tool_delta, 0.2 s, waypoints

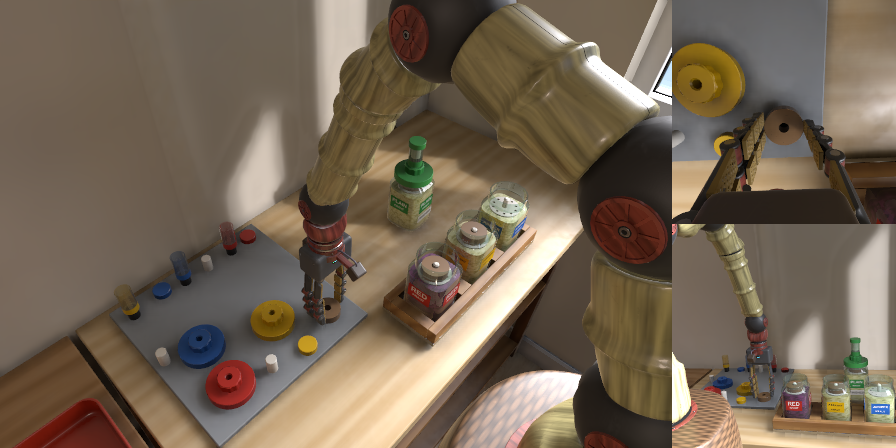R -23 808 601, 0 100 0, 70 0 72, 52. Base. Camera 854, -1 70 72, 100 1 0

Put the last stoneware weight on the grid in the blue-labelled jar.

R500500500500500500491
